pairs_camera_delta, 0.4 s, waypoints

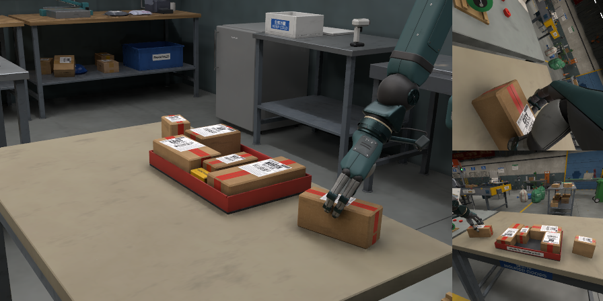R 219 101 1069, -30 83 46, -52 26 -81, 55, tips 16 11 125, 21 82 125, 4 81 125. Base. Camera 1358, 1 -95 -32

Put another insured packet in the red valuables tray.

position x=+1 y=+1 z=+1 rotation rx=+3.1 ry=-7.2 rz=+2.6 grip=-15 thumb thumb_x=-1 thumb_y=+8 thumb_z=-1 index index_x=+0 index_y=-7 index_z=+0 middle middle_x=+1 middle_y=-2 middle_z=+0
